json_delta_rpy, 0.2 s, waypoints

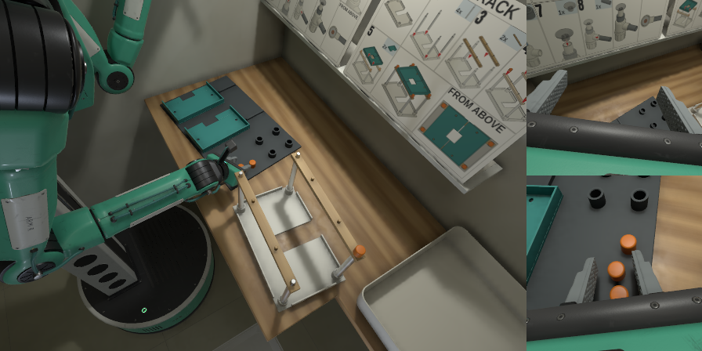R 414 -131 840, 73 30 -62, 39 -92 1, 43. L 557 155 1233, 75 -45 -48, -54 -84 -6, 110. Base. Camera 137 -609 1610, 34 44 -83, 84 -54 6

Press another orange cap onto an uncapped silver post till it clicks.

{"right": {"position": {"x": -0.3, "y": 0.3, "z": -14.5}}, "left": {"position": {"x": -0.8, "y": -0.2, "z": 0.3}}}
